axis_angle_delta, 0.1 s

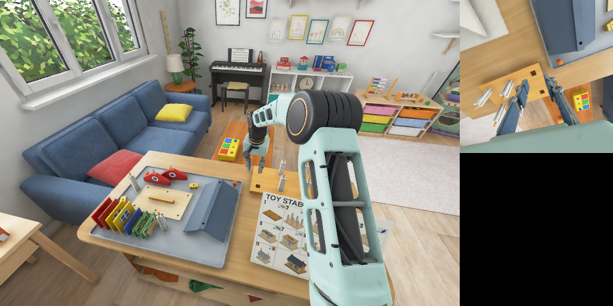R 636 180 211, 15 -2 -99, 12 99 0, 40. Base. Camera 3 154 810, 75 17 -63, 22 -97 0

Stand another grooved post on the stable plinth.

position: -1.8 5.2 0.1; rotation: -0.12 -0.87 -0.47 4.9
base: 0.0 0.0 0.0
